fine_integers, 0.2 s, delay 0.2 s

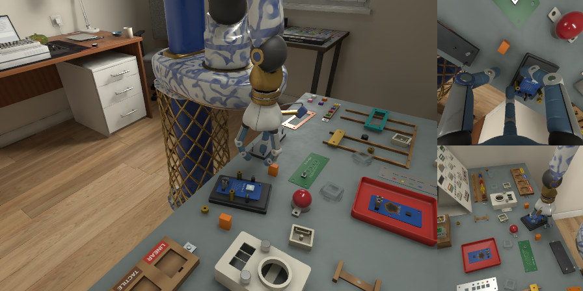R 338 -132 79, -1 0 -100, 43 -90 -1, 39, tips 0 -28 147, 24 14 147, -24 14 147. Base. Camera 709 -555 480, -65 52 -56, 63 78 -2
33823,-13173,7912,-30574,-6943,180,3927,0,-2751,14659,2438,1395,14724,-2364,1368,14663,0,0,0

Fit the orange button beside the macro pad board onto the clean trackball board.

34972,-7791,5593,-30916,-5641,110,3936,0,-2723,14664,2444,1408,14719,-2347,1371,14668,-16,-16,-1
